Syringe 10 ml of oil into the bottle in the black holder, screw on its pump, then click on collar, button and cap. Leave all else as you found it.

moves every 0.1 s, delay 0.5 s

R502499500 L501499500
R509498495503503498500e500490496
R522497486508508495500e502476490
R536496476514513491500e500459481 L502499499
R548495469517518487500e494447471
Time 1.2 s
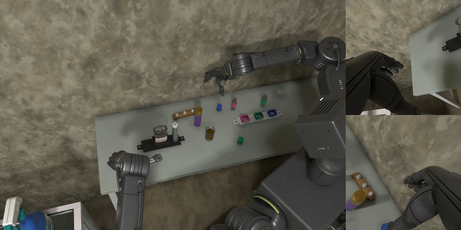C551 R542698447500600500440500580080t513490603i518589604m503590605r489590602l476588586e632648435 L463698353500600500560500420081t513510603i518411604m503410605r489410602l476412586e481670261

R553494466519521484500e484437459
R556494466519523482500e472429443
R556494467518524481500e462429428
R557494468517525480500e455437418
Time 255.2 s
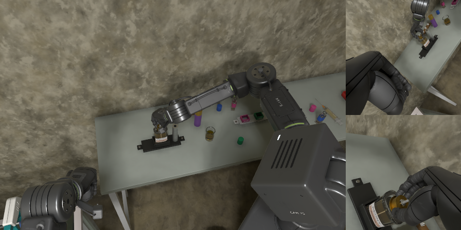C551 R486724416499600501433499574017t512523604i520553604m505555604r492536547l482535543e573657414 L450661319500600501491501400000t517463567i514460605m505463563r492466556l482467550e457631224

hold
hold
hold
hold
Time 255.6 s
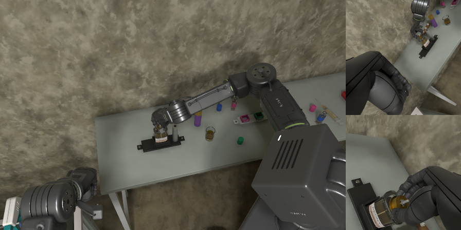C551 R486724416499600501433498574017t512523604i520552604m505554604r492536547l482535543e573658414 L450661319500600501491501400000t517463567i514460605m505463563r492466556l482467550e457631224

hold
hold
hold
hold
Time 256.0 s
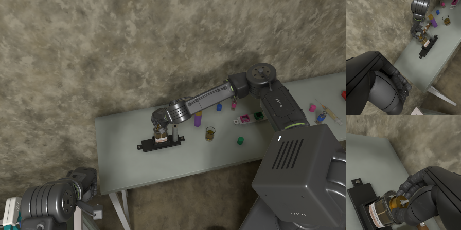C551 R486724416499600501433498574017t512523604i520552604m505554604r492536547l482535543e573658414 L450661319500600501491501400000t517463567i514460605m505463563r492466556l482467550e457631224

hold
hold
hold
hold
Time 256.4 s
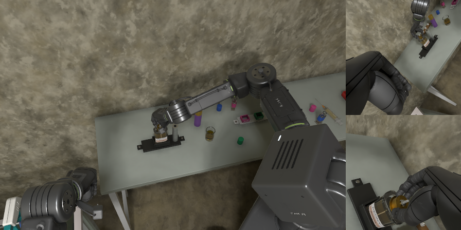C551 R486724416499600501433498574017t512523604i520552604m505554604r492536547l482535543e573658414 L450661319500600501491501400000t517463567i514460605m505463563r492466556l482467550e457631224

hold
hold
hold
hold
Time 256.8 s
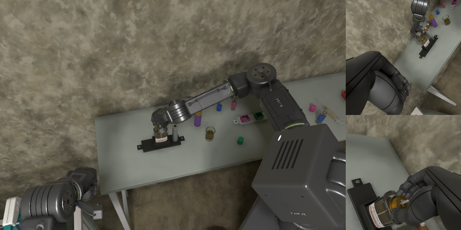C551 R486724416499600501433498574017t512523604i520552604m505554604r492536547l482535543e573658414 L450661319500600501491501400000t517463567i514460605m505463563r492466556l482467550e457631224

hold
hold
hold
hold
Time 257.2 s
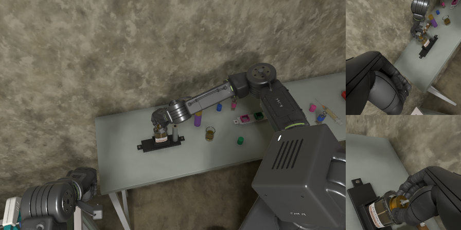C551 R486724416499600501433498574017t512523604i520552604m505554604r492536547l482535543e573658414 L450661319500600501491501400000t517463567i514460605m505463563r492466556l482467550e457631224

hold
hold
hold
hold
